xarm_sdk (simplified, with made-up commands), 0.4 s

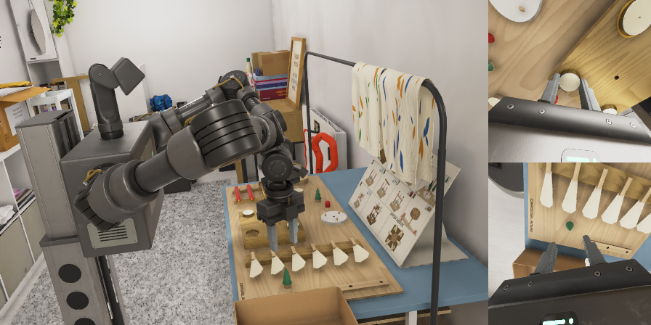R 468 -238 881, 0 0 -100, 89 46 0, 50. L 532 131 805, 0 1 -100, -86 -51 -1, 37. Base. Camera 349 -1137 1407, 5 95 -32, 99 -8 -11
right.set_servo_cartesian([467.8, -238.1, 881.3, 180.0, -0.1, 117.4])
right.set_gripper_position(386)
left.set_servo_cartesian([531.6, 131.1, 805.5, -179.6, 0.2, -59.5])
left.set_gripper_position(285)
base.move(0.0, 0.0, 0.0)

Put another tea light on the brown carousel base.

right.set_servo_cartesian([467.2, -237.5, 881.1, 180.0, -0.1, 117.4])
left.set_servo_cartesian([531.8, 131.1, 802.1, -179.6, 0.1, -59.5])
left.set_gripper_position(386)
